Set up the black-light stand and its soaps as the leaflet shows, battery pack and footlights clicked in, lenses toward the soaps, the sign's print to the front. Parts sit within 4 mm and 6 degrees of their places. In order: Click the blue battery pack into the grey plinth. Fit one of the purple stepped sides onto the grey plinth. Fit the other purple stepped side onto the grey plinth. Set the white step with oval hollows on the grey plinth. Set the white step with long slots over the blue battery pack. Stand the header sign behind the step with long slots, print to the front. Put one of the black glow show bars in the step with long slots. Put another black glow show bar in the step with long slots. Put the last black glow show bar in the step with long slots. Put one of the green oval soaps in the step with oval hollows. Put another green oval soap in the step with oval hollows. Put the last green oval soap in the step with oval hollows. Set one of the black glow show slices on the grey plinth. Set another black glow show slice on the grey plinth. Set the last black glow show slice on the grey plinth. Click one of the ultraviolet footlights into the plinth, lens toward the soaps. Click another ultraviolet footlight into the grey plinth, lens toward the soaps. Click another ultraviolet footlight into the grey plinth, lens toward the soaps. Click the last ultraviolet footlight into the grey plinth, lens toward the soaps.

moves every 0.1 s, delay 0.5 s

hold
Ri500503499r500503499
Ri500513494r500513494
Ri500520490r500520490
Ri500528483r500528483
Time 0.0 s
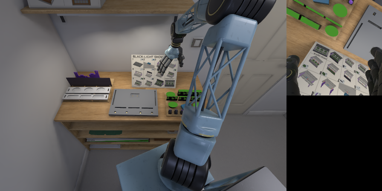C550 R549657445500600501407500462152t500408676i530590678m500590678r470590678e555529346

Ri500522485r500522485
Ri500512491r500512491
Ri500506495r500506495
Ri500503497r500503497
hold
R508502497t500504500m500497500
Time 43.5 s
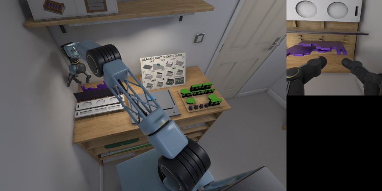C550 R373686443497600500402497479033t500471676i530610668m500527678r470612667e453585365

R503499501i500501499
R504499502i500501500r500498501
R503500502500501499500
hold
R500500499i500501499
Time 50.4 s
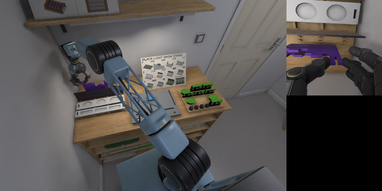C550 R376683441496600500403496478023t500480675i530541678m500526680r470541678e457578364

R552499511e528484505
R553499512e527486505
R553499512e527487504
R551499512499501500500e526489504
R545499510499505499500
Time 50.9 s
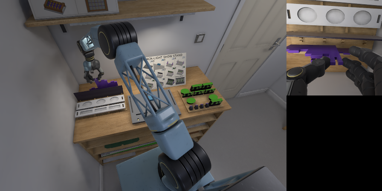C550 R404680445496600500403496478023t500480675i530541678m500526680r470541678e473561364

R538500508500510499500
R527500505500514499500
R520499503500517499500
R516499502500518498500
R515500501500518498500
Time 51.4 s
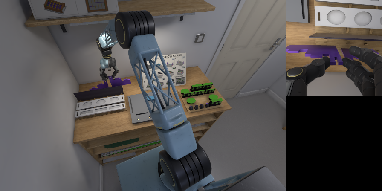C550 R432680451495600500403496478023t500480675i530541678m500526680r470541678e489553367

R516500500500518499500
R517499499500518499500
R516499497500517500500
R515499495501517500500
R514499492500517499500
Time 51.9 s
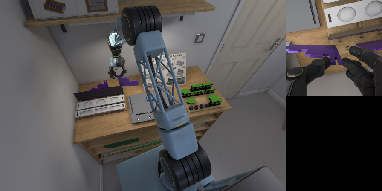C550 R447680454497600501400497505023t500480675i530541678m500526680r470541678e493550365

R513499490500518499500
R512500489500518500500
R511500488500517500500
R510500487500517499500
R508499485500518499500
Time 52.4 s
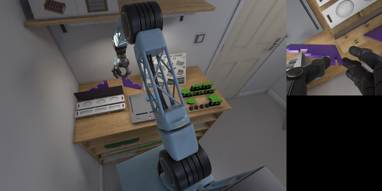C550 R456680453497600502407497537023t500480675i530541678m500526680r470541678e494547362

R506499484500518500500
R506499484500517500500
R505500485500517500500
R505501484500518500500
R505501484500518500500
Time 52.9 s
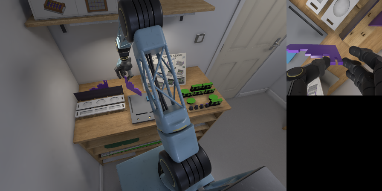C550 R462680447498600503425497566023t500480675i530541678m500526680r470541678e492542357

R504501484500517500500
R505507483500518500500
R505513483500517500500
R504518489500510500500
R501520494
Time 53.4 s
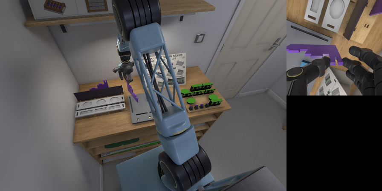C550 R465681438499600504451496587023t500480675i530541678m500526680r470541678e490537350

R501514498
R501504500500500500500
hold
R500499499
hold
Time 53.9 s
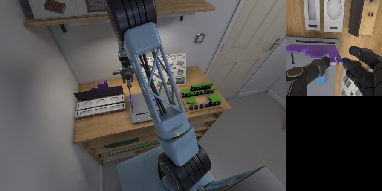C550 R467686430499600506479494598023t500480675i530541678m500526680r470541678e486536347

R499502498502500501500
R500504497503501501500
R501505496504501502500
R500505497504500502500
R500503497
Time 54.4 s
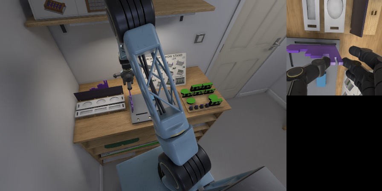C550 R467690429499600506479494598023t500480675i530541678m500526680r470541678e486537348

hold
hold
hold
hold
hold
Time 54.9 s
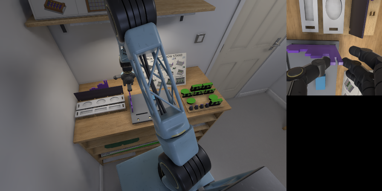C550 R467692428497599511480488597023t500480675i530541678m500526680r470541678e487536347

hold
R500500499
hold
hold
hold
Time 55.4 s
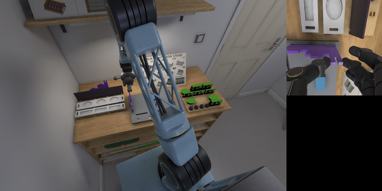C550 R467692428497599512480488597023t500480675i530541678m500526680r470541678e487536347

R500500501
R500501502
R500502501
R500502500
R500502500
R500502500
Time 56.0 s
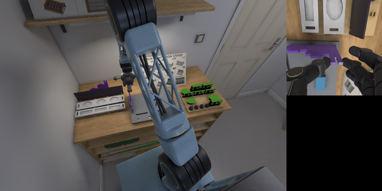C550 R467692428497599512480488597023t500480675i530541678m500526680r470541678e487536347

R500502500
R500502500
R500503500
R500504500
R501504500
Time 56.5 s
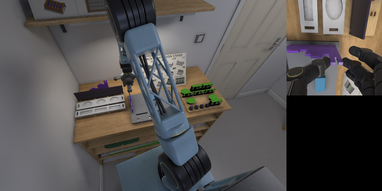C550 R467694428497599512480488597023t500480675i530541678m500526680r470541678e486536348

R501504500
R500503500
hold
R500500500
hold
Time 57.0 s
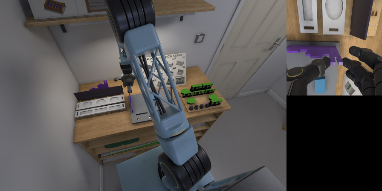C550 R467696428497599512480488597023t500480675i530541678m500526680r470541678e486537349

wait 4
Rt500482499m500504500
Rt500481498m500505500
Rt500482497m500508500
Rt500489500m500505500
Rt500499502m500500499
Rt500504502
